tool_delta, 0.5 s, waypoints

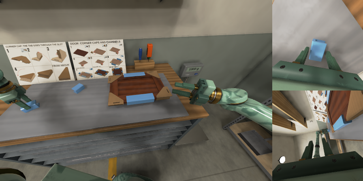R 178 277 290, -95 0 30, 0 100 -1, 30. L -649 440 326, 0 100 0, -61 0 79, 58. Base. Head 12 45. Camera 494, 0 71 71, 100 0 0

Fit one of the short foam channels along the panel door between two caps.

R500500501 L500500500500500500494 B500500500 E495501
